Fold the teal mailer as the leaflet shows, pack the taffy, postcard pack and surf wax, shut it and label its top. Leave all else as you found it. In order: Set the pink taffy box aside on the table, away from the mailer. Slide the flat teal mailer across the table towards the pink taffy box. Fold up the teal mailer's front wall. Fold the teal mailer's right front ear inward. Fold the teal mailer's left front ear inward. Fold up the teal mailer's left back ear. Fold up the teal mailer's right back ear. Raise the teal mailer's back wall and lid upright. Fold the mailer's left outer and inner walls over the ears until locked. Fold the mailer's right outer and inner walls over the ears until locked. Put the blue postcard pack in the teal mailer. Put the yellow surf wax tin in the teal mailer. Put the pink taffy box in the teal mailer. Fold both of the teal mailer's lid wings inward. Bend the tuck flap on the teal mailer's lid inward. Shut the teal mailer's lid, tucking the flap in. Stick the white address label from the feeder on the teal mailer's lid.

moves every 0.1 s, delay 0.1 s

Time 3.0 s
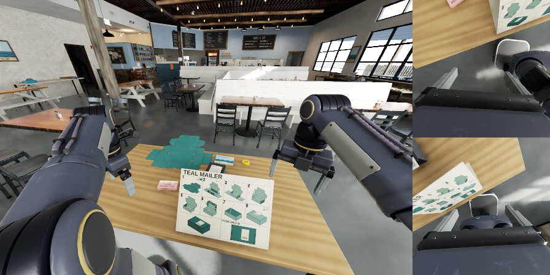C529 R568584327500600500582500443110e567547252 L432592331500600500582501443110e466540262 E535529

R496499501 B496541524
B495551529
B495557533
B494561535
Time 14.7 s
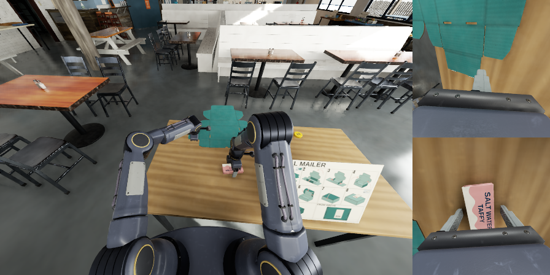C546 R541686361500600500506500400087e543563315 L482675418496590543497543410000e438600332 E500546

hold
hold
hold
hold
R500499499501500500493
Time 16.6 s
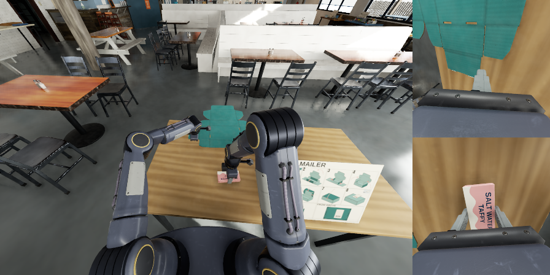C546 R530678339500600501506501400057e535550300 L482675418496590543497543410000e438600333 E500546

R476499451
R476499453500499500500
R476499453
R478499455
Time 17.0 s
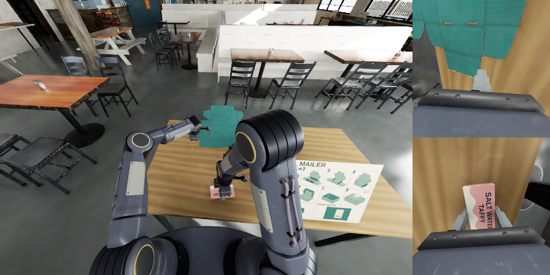C546 R519678318500600501507501400057e526546288 L482675418496590543497543410000e439600333 E500546

R487499472
hold
hold
hold
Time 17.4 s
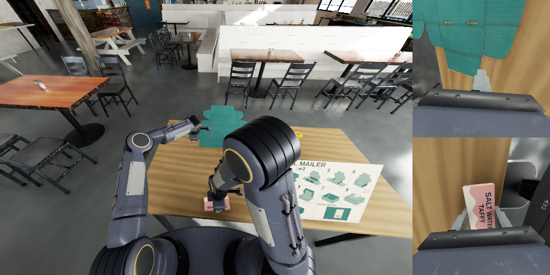C546 R515678308500600500507500400057e524545285 L482675418496590543497543410000e439600333 E500546

R500510499
R500519499
R500516500
R500509499
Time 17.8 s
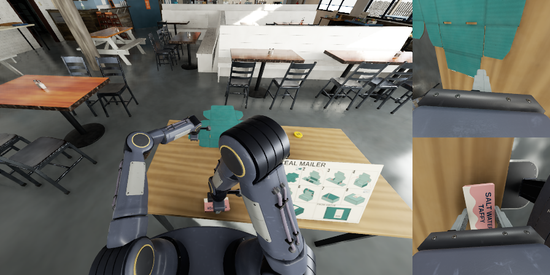C546 R515684308500600500507500400057e521549290 L482675418496590543497543410000e439600333 E500546

R500505499
R501503499500500500531
hold
hold
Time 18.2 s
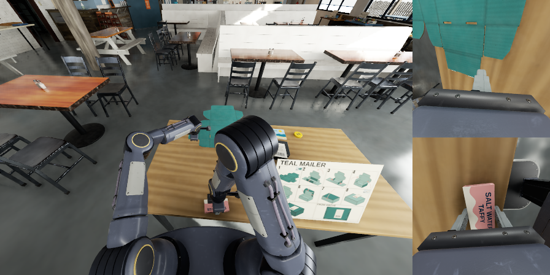C546 R515686308500600500507500400057e521550292 L482675418496590543497543410000e439600333 E500546

hold
hold
hold
hold
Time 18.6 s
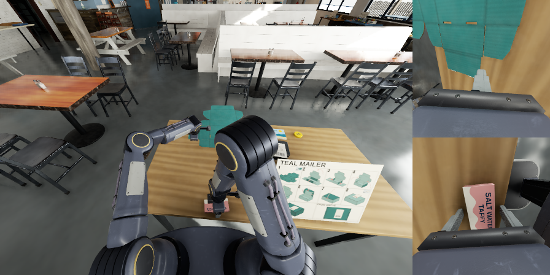C546 R515686308500600500507500400088e520551292 L482675418496590543497543410000e439600333 E500546

hold
R500482499
R502467502500498500500
R512472516500486497500
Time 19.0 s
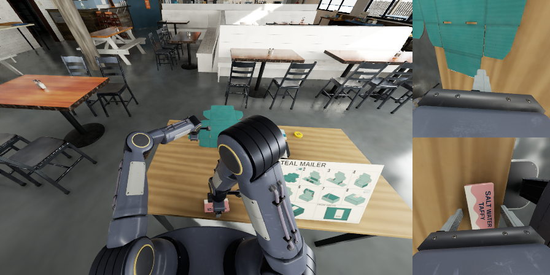C546 R515679309500600500508500400088e524545286 L482675418496590543497543410000e439600333 E500546

R523484532499474494500e518496506
R528490539499469492500e518501516
R530490541499467492500e517502515
R529490540500466492500
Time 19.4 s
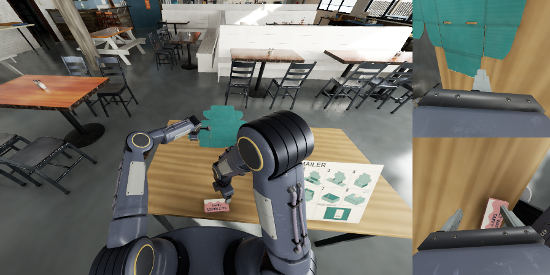C546 R526673325510600501550496414088e532545290 L482675418496590543497543410000e439600333 E500546

R528492539500467493500
R529493540500468493500
R528494539500469492460
R528495540500468492460
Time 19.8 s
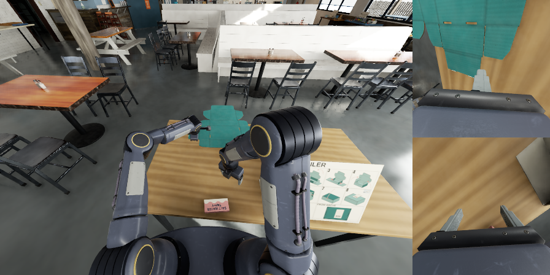C546 R538670342519598508584488448088e538547296 L482675418496590543497543410000e438600332 E500546

R528496540500467492460
R529498540500467493500
R528499539500468493460
R529499540500468493460
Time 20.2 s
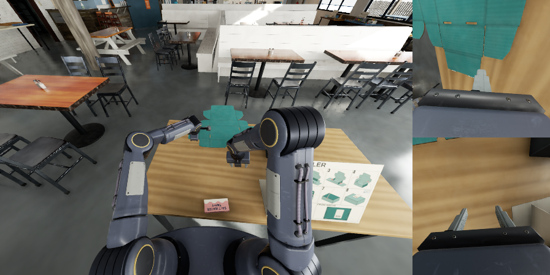C546 R551669361523596517597477495051e547550303 L482674418496590543497543410000e438600332 E500546

R528499540500467493460
R528500539500468492462
R528501539500468492500
R529502541500467493500
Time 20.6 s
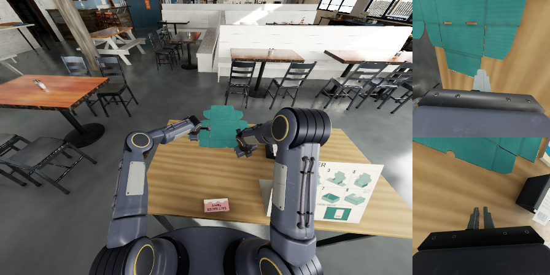C546 R563669379523593528585467541000e558556310 L482674418496590543497543410000e438600332 E500546

R529503540500467493500
R528504540500467493500
R527505540500467493500
R528506540500467493500
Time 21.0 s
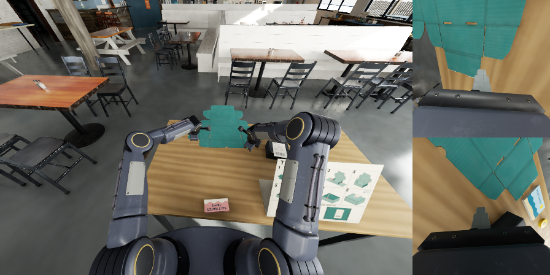C546 R577672399515591538545460580000e574567316 L482674418496590543497543410000e438600332 E500546

R528506540500467493500
R527506540500467492500
R525506536500470493500
R515504521501481496500
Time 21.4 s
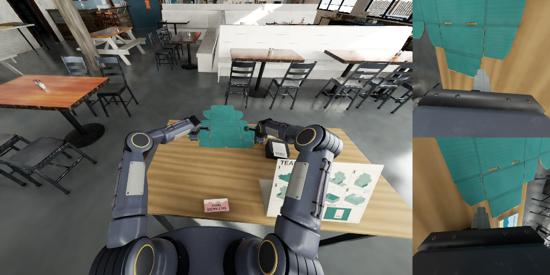C546 R588675415507591541505458591000e589584321 L482674418496590543497543410000e438600332 E500546

R505501507501493499500
R498498500
hold
hold
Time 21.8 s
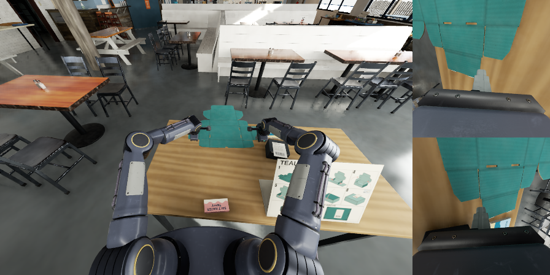C546 R589675417505590542499458591000e590587321 L482674418496590543497543410000e438600332 E500546

hold
R498499499
R497499499
hold
hold
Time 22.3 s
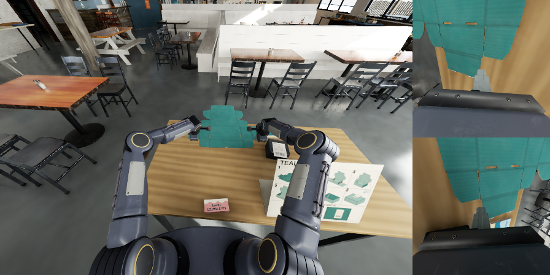C546 R589675417505590542499458591000e590587321 L482674418496590543497543410000e438600332 E500546

hold
R503510499 L503513499
R505522500 L507525499
R503523500 L507524499
R499515499 L503515499
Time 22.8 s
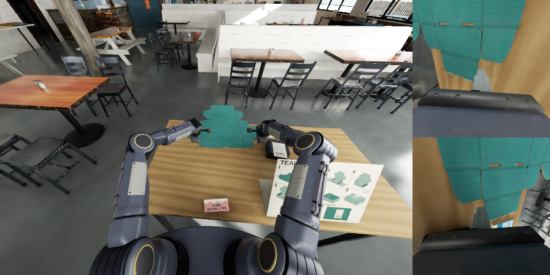C546 R590682417505591542499458591000e590592323 L484682418496590543497543410000e441604333 E500546

R497509498 L502509499
R496506499 L503506499e503511502
R494503500 L505504498e504509502
R493500499 L505502498
